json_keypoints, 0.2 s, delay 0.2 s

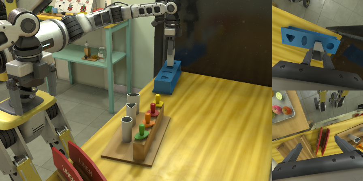R 321 -234 1110, 0 0 -100, 0 100 0, 110. L 358 569 1011, 0 0 -100, -21 98 0, 32. Base. Camera 903 -721 1497, -44 78 -45, 87 50 0
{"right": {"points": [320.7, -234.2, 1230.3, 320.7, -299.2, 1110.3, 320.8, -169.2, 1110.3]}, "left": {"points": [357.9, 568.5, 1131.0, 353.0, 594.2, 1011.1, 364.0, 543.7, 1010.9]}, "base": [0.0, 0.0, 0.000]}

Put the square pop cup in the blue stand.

{"left": {"points": [356.9, 567.4, 1096.3, 353.1, 588.9, 976.5, 362.0, 548.1, 976.2]}, "base": [-0.1, 0.0, 0.000]}
